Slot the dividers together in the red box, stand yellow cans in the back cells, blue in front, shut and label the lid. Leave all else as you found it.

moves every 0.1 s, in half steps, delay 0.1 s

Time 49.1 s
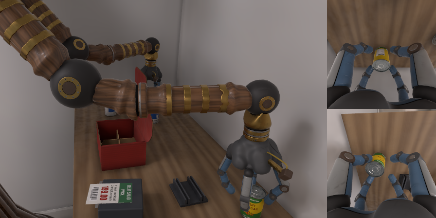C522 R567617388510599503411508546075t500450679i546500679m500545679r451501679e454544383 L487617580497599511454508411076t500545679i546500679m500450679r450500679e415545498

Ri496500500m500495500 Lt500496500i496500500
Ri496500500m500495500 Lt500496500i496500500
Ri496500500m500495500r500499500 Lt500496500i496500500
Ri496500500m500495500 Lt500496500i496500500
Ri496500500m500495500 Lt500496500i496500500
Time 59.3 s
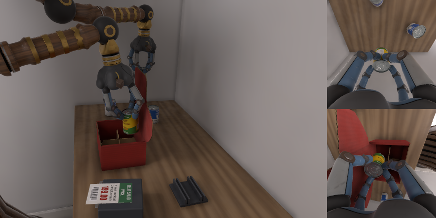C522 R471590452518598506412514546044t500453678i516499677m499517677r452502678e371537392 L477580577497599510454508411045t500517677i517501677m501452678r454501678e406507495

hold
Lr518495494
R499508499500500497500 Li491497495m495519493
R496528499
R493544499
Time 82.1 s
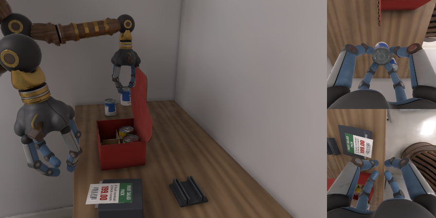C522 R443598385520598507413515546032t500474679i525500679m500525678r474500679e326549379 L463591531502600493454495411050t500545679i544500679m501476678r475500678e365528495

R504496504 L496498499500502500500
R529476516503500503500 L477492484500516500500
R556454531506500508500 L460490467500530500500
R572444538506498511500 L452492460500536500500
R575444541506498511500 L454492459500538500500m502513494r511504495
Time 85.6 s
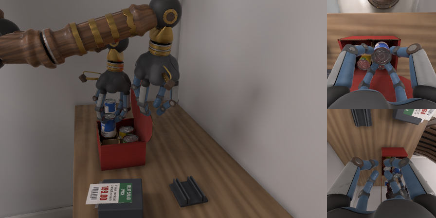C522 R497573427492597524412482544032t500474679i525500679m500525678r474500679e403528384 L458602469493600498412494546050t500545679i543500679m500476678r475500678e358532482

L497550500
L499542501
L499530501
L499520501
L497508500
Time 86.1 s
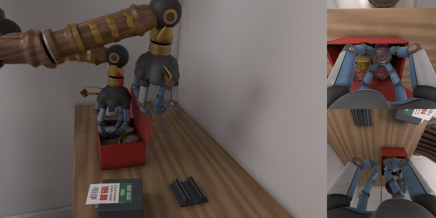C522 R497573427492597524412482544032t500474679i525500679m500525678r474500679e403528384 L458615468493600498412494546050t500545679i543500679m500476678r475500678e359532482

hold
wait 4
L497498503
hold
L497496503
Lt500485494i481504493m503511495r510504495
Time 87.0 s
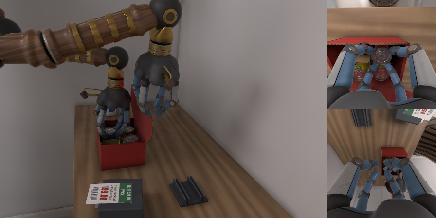C522 R497573427492597524412482544032t500474679i525500679m500525678r474500679e403528384 L458616469493600498412495546050t500545679i543500679m500476678r475500678e359532482

hold
Lt500507500i503500500m500497500r497500500
Li504500500
Lm500497500r497500500
Lt500505500i503500500m500497500r497500500
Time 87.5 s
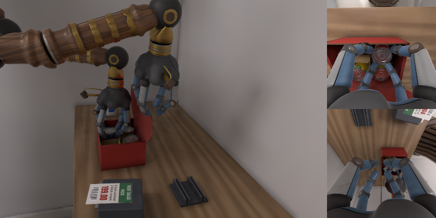C522 R497573427492597524412482544032t500474679i525500679m500525678r474500679e403528384 L458616469493600498412495546058t500551679i546500679m501474678r472500678e359532482

L497500500t500501500i503500500m499497500r497500500
Lt500498500m499497500
Li502500500m498496500r499500500
hold
Li501499501
Li500499501
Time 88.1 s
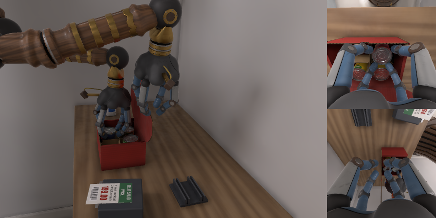C522 R497573428492597524412482544032t500474679i525500679m500525678r474500679e403528384 L458616469493600498412495546061t500550679i546500678m500470678r470500678e359532482

Li498499501m499501501
Li498500501m500503500
Lm501503500
Li500501500m502504500
L497492503t500496500m500484501r485500501
L496462504t500501500i506500499m500477501r479500501
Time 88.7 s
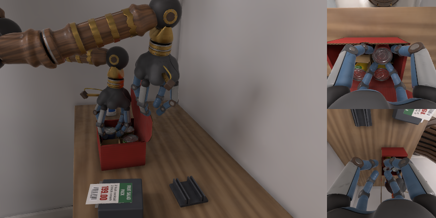C522 R497573427492597524412482544032t500474679i525500679m500525678r474500679e403528384 L458616468493600498412495546059t500550679i545500680m500471678r470500678e359532482

L496430507500502500500t500505500i510500500m499475501r478500501
L495408514500512500500i510500500m500484500e501498499
L492400523499520499500i506500500
L492398531497524500500t500502500
L490404543497526500500
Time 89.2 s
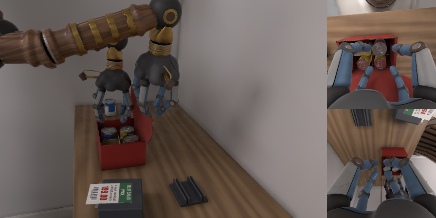C522 R496573427492597524412482544032t500474679i525500679m500525678r474500679e403528384 L457594472494600498417497555089t500554679i555500679m500446679r446500679e357533484

L487426557497528500500
L483454575499528501500
L480478594499528501500
L476492604499528499500
L474498608499528499500
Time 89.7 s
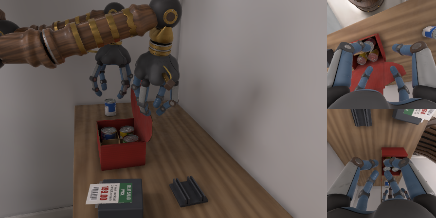C522 R497573427492597524412482544032t500474679i525500679m500525678r474500679e403528384 L454581489494600497432498574091t500555679i555500679m500445679r446500679e356534490

L476498607499526499500
L476498607499526499500
L476498607499526499500
L477498605499526499500
L476500604499526499500
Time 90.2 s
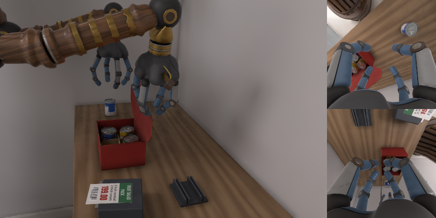C522 R496573428492597524412482544032t500474679i525500679m500525678r474500679e403528384 L448580519495600496454501589091t500555679i555500679m500445679r446500679e351536501

L477506600499528499500
L478518592499528499500
L482544574501526499500
L486572555501526499500
L490588543500526497500
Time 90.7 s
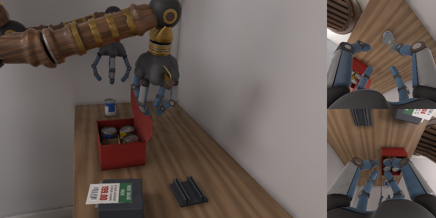C522 R496573428492597524412482544032t500474679i525500679m500525678r474500679e403528384 L442586545495600495479504598091t500555679i555500679m500445679r446500679e350535511

L489588534500524497500
L492556517500516497500
L496518504
hold
hold
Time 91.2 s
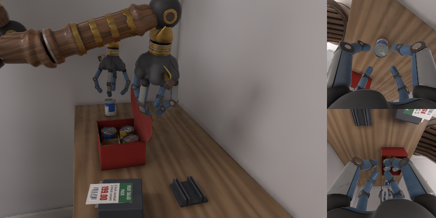C522 R497573428492597524412482544032t500474679i525500679m500525678r474500679e403528384 L441603553495600494497505600091t500555679i555500679m500445679r446500679e348536514

hold
hold
L500500497
hold
hold
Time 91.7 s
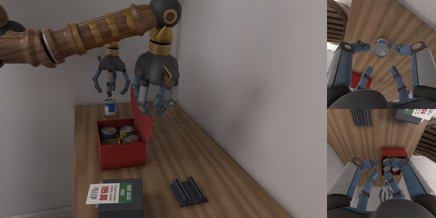C522 R496573428492597524412482544032t500474679i525500679m500525678r474500679e403528384 L441603552496600495496505600091t500555679i555500679m500445679r446500679e348536514

hold
L494522503
L490546507
L492550509
L497542509500498500500
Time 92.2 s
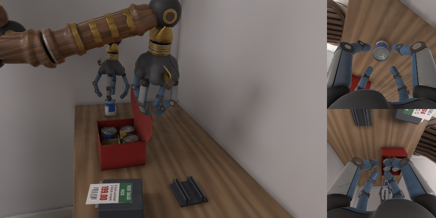C522 R496573428492597524412482544032t500474679i525500679m500525678r474500679e403528384 L440610553495600495496505600091t500555679i555500679m500445679r446500679e347536514

L503532508
L506522508
L503508506
L500500503
hold
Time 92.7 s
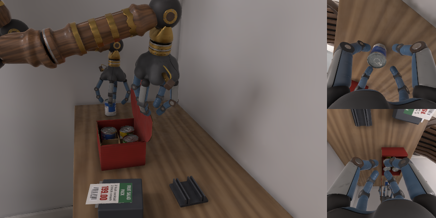C522 R496573428492597524412482544032t500474679i525500679m500525678r474500679e403528384 L441617555495600495496505600091t500555679i555500679m500445679r446500679e350534516

hold
Lt500497500i497500500m500503500r504500500
Lt500495500i495500500m500505500r506500500
Lt500495500i495500500m500505500
Lt500495500i495500500m500505500r506500500
Lt500495500i495500500m500505500r506500500
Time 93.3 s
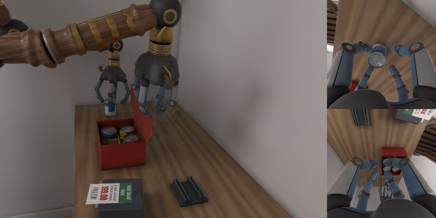C522 R496573428492597524412482544032t500474679i525500679m500525678r474500679e403528384 L441617555495600495495505600080t500550679i550500679m500450679r452500679e349534516

Lt500495500i495500500m500505500r506500500
Lt500495500i495500500m500505500r506500500
Lt500495500i495500500m500505500r506500500
Lt500495500i499500500m500501500r506500500
Lt500495500r506500500
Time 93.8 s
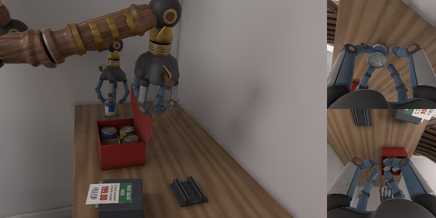C522 R496573428492597524412482544032t500474679i525500679m500525678r474500679e403528384 L441617555495600495495505600067t500542679i545501679m500455679r460500679e349535516

Lt500495500i501499500m500499500r506500500
Lt500495500r506500500
Lt500495500r506500500
Lt500495500r506500500
Lt500495500r506500499
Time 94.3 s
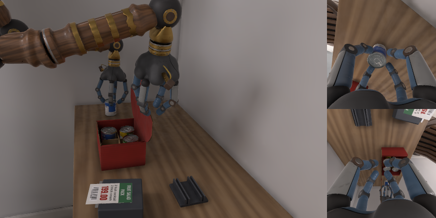C522 R496573428492597524412482544032t500474679i525500679m500525678r474500679e403528384 L441617555495600495495505600061t500534679i546500679m500454679r469500679e350534516

Lt500495500r506500499
Lt500495500r506500500
Lt500495500r505500500
Lt500495500r500499500
Lt500495500
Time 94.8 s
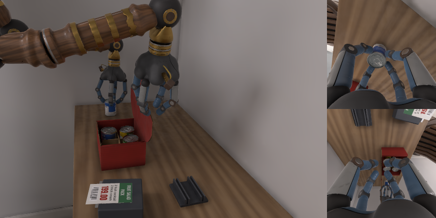C522 R496573428492597524412482544032t500474679i525500679m500525678r474500679e403528384 L441617555495600495495505600054t500527679i547500679m500453679r474500680e350534516

Lt500495500
Lt500497498i494500498m500506498r506500497
Lt500494496i487500496m500514496r513500495
Lt500490493i481500493m500521492r519500491
Lt500489494i481500493m501521492
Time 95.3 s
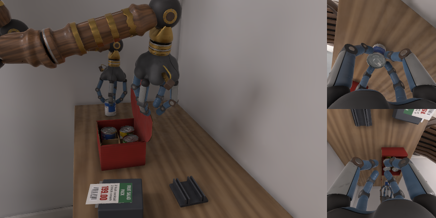C522 R496573428492597524412482544032t500474679i525500679m500525678r474500679e403528384 L441617555495600495495505600050t500524678i545500679m500454679r476500678e349535516

Lm501520493
Lt500490495i482499494
Lr516498492
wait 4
L497494500
hold
Li481498493
L499498499
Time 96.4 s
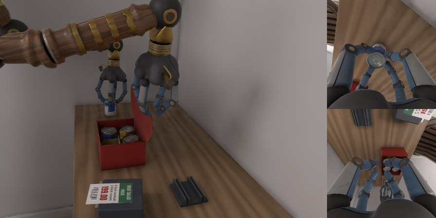C522 R496573428492597524412482544032t500474679i525500679m500525678r474500679e403528384 L441617556495600495495505600049t500523678i544500679m500455679r477500678e349535516

hold
L500480492500502500500e511496494
L502452480
L506438459500506500500i481497494r516497492
L510438438500510500500
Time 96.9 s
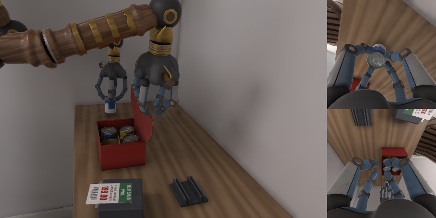C522 R497573428492597524412482544032t500474679i525500679m500525678r474500679e403528384 L442608551496600495498505600049t500523678i544500679m500455679r477500678e349536513

L514442419499512501500
L516444413499514501500
L516446413499514501500
L516446413499512501500
L516446413499514501500t500491496i481498493m502520493r516497492
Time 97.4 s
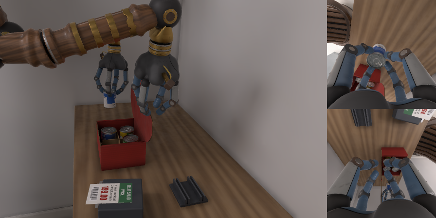C522 R497573428492597524412482544032t500474679i525500679m500525678r474500679e403528384 L446595530495600496509505600049t500523678i545500679m500455679r477500678e349537508

L516444413500514500500
L516446413500512500500
L516450413499514501500
L515462412499514501500
L516480408499514501500
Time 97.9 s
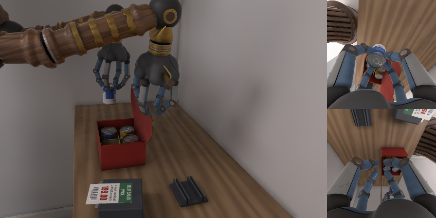C522 R496573428492597524412482544032t500474679i525500679m500525678r474500679e403528384 L452581506494600497522504598049t500523678i545500679m500455679r477500678e353535502

L518496406497512500500
L518508403497512500500
L516516402500514500500
L519516402500514500500
L519516402499512499500e529482461
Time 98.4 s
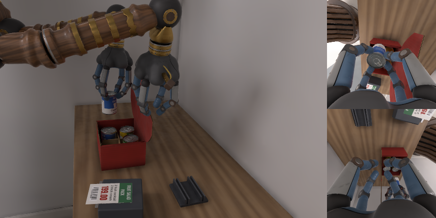C522 R497573428492597524412482544032t500474679i525500679m500525678r474500679e403528384 L457583479493600498534504594049t500523678i545500679m500455679r477500678e359532494

L518516403499512499500t500492496i481497493r516496492
L516514402499514499500
L516514402499514499500
L512510426499510499500
L503502467
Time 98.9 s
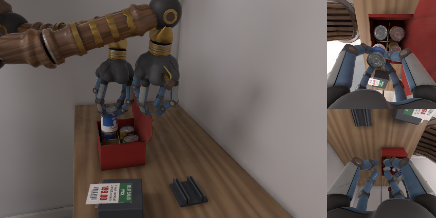C522 R497573427492597524412482544032t500474679i525500679m500525678r474500679e403528384 L463588450492600499546504589049t500523678i545500679m500455679r477500678e368526482

hold
hold
hold
hold
Lt501493497
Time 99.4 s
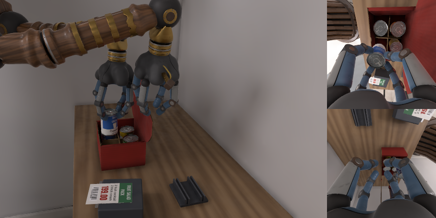C522 R496573428492597524412482544032t500474679i525500679m500525678r474500679e403528384 L463588450493600498546505589049t500523678i545500679m500455679r477500678e368526482

L497498503
hold
hold
hold
L496520502
L497544500497500500500
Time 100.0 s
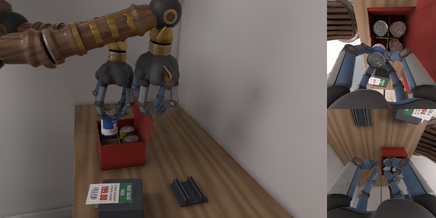C522 R497573427492597524412482544032t500474679i525500679m500525678r474500679e403528384 L463588450493600498546505589049t500523678i545500679m500455679r477500678e368526482

L497556500
L499556501
L496556502
L496554502
L497550503
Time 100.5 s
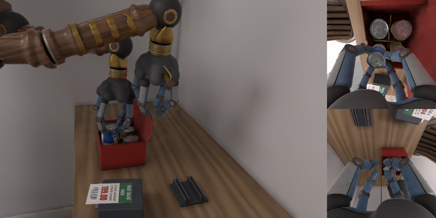C522 R497573427492597524412482544032t500474679i525500679m500525678r474500679e403528384 L463604450492600497546506588049t500523678i545500679m500455679r477500678e368526482

L499542504
L499530504t501494497i481496493
L497518503t501494497r515495493
L496506502
L496502502
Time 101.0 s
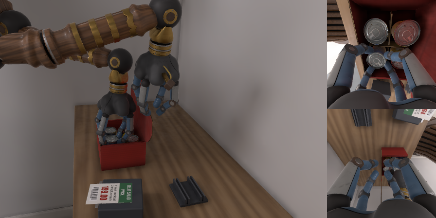C522 R497573428492597524412482544032t500474679i525500679m500525678r474500679e403528384 L463615450493600497546506589049t500523678i544500679m500455679r477500678e369525481

hold
hold
Lt500504499i504500500m500497500r497500500
Lm500495500
Lt500504499i503500499r497500500
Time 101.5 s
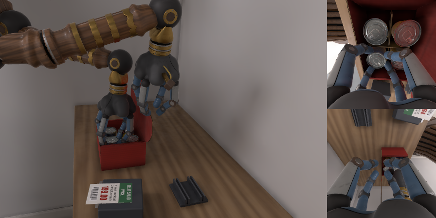C522 R497573427492597524412482544032t500474679i525500679m500525678r474500679e403528384 L463616450493600497546506589051t500525678i546500679m499454679r476500679e369525481

Lt500505500i503499499m500496500r497499500
Lt500502501i504499499m501497500r499500500
Li505498500m502498500
hold
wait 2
L494464506
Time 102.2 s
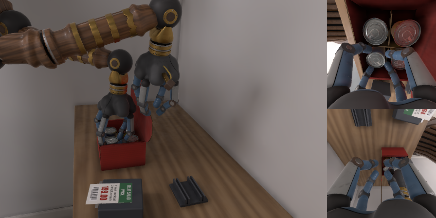C522 R497573427492597524412482544032t500474679i525500679m500525678r474500679e403528384 L463615450493600497546506588059t500529678i550499678m500450679r473500679e369525481

L492432514
L485424539497498497500i498501501m499502500r501500500
L477430561493498496500i498502501m499501500
L479446563493500496500t500501501r500500501
L488474536r499500500
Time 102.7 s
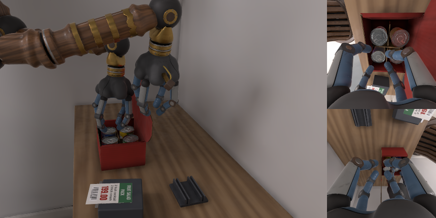C522 R496573427492597524412482544032t500474679i525500679m500525678r474500679e403528384 L461600458495600495546507589058t500529678i551499679m500451679r474500679e362530486

hold
hold
L491480527499500499500
L483464550496500499500m500499500
L485474539
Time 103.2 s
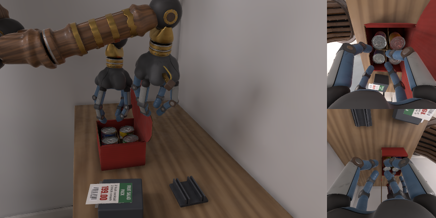C522 R497573427492597524412482544032t500474679i525500679m500525678r474500679e403528384 L459595465497600492546508588059t500530679i550500679m500451679r473500679e357534491

L493490516
L499498501500500500500
hold
hold
hold
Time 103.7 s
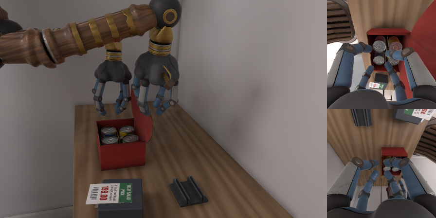C522 R497573428492597524412482544032t500474679i525500679m500525678r474500679e403528384 L458593469497600491546509588060t500530679i550500679m500450679r473500679e357534491

L483472539497500497500t500496500i494500500m500505500r502500500
L471446577491500495500i489500500m500511500
L467438593490500493500i488500500m500512500
L470440593491500495500i487500500m500512500
L481444587491500497500i487500500m500512500
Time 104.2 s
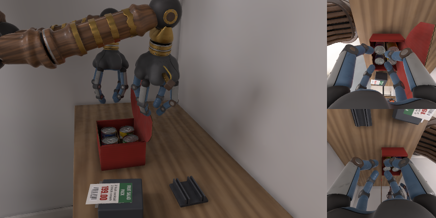C522 R496573428492597524412482544032t500474679i525500679m500525678r474500679e403528384 L453582484501599486547512588047t500526679i540500679m500460679r474500679e350537498

L496452579491500497500i488500500m500512500
L530466567493500496500t500498499i498500499m500502499r502500499
L563482552491500495500t500494497i495500496m500505496r508500496
L586490546491498495500t500500499i497500500m500504500r499500501
L587496539494498494500t500498499i493500499m500506499r503500499
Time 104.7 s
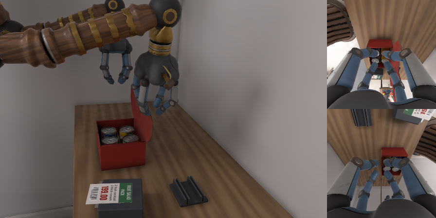C522 R496573428492597524412482544032t500474679i525500679m500525678r474500679e403528384 L459573500505597478547517587035t500524678i529500678m500470678r477500678e355534504

L553496523t500495498i489500497m500511497r507500497
L516496507500500497500t500490495i484500492m500515492r515500492
Lt500504502i503500502m500499502r495500502
R494496500
hold
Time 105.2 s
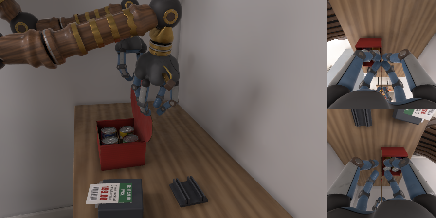C522 R497573428492597524412482544032t500474679i525500679m500525678r474500679e403528384 L472573506507597475547518586014t500517675i516500673m500483673r487500673e365527508

Li504500502m500496502
L500500500
L500500500
hold
hold
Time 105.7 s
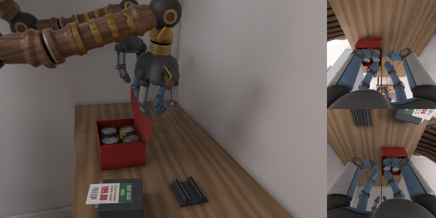C522 R497573428492597524412482544032t500474679i525500679m500525678r474500679e403528384 L472573506507597476547518586032t500526679i525500679m500475679r474500679e365527507

R490518504500504500500 L494518494499494499500
R486540509500508500500 L491540489499490499500
R486548512501506499500 L495550487499492499500
R492542512 L500544489
R495526509 L500526494
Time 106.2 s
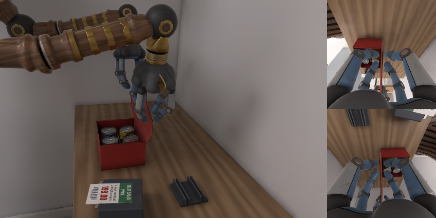C522 R495581430493597525414482547032t500474679i525500679m500525678r474500679e399530385 L472582503509596475543519588032t500526679i525500679m500475679r474500679e362529506

R497508503
hold
hold
hold
hold
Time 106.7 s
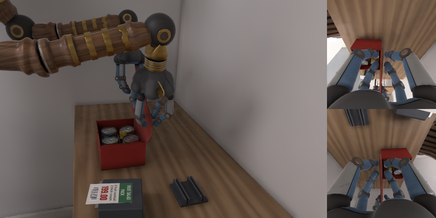C522 R495584430494597525414482547032t500474679i525500679m500525678r474500679e399531385 L472584503509596475543519588032t500526679i525500679m500475679r474500679e362529506

L497498500
L497496500
hold
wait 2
Rt500505500i495500500m500496500r505500500 Lt500495500i495500500m500505500r505500500
hold
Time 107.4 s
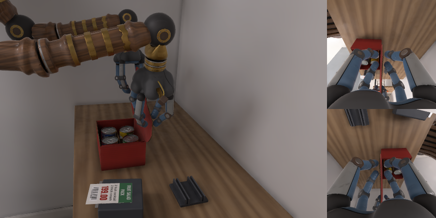C522 R495584430494597525414482547032t500474679i525500679m500525678r474500679e399531385 L472583503510596475543519589032t500526679i525500679m500475679r474500679e362529506

Rt500506500i495500500r506500500 Lt500495500i494500500m500505500r505500500
Rt500506500i494500500m500495501r506500500 Lt500495500i494500500m500506500r505500500
Rt500506500i495500500m500496501r506500500 Lt500495500i494500500m500505500r505500500
Rt500506500i494500500m500495500r506500500 Lt500495500i494500500m500506500r505500500
Rt500506499i494500499m500493499r506500499 Lt500495500i494500500m500506500r506500500
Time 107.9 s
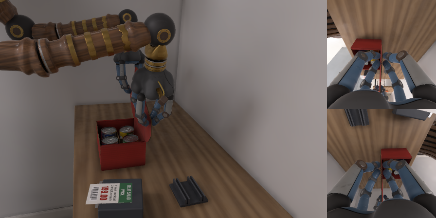C522 R495584430494597525414482547017t500483679i518500679m500519680r483500680e399531385 L472583503509596475543519588016t500517679i517500680m500482679r482500679e362529506

Rt500506499i494500499m500494499r506500499 Lt500495500i494500500m500506500r506500500
Rt500501500i494500500m500494500r506500500 Lt500499499i493500499m500501499r506500499
Rt500503498i497500498m500497498r503500498 Lt500500499i498500499r504500499
Rt500507496i490500494m500491494r509500494 Lt500494497i491500495m500509495r507500496
Rt500512493i485499489m499485490r515501489 Lt500489495i486501491m500516492r513500492
